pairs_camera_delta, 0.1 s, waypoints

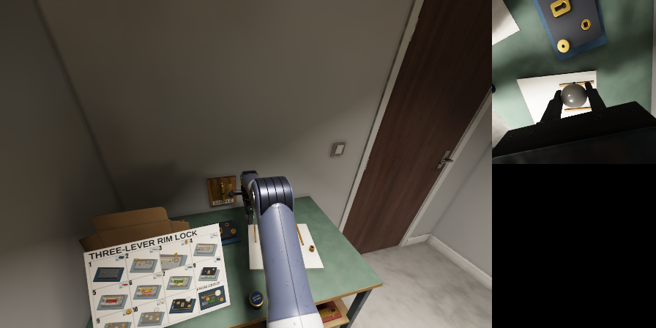R 17 262 891, 1 89 46, -19 -45 87, 44. Base. Camera 776, 0 -88 -47

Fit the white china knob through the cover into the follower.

position x=-52 y=-8 z=+15 rotation rx=+0.4 ry=-2.0 rz=-0.5 grip=-11 | base forward=+0 left=+0 turn_left=+0.0
